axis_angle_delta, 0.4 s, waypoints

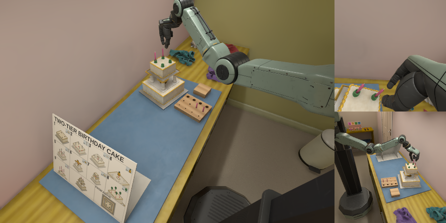R 475 746 353, 3 8 -100, 58 81 8, 8, tips 19 37 149, 21 76 150, 8 52 85, -13 49 78. Base. Camera -300 294 790, 57 32 -75, 49 -87 -1

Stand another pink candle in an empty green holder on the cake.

position: -1.9 -6.8 0.0; rotation: -0.52 0.85 0.05 0.3; thumb: 0.0 0.1 0.0; index: 0.0 0.0 0.0; middle: 0.0 0.0 0.4; ring: 0.0 0.0 0.0
base: 0.0 0.0 0.0
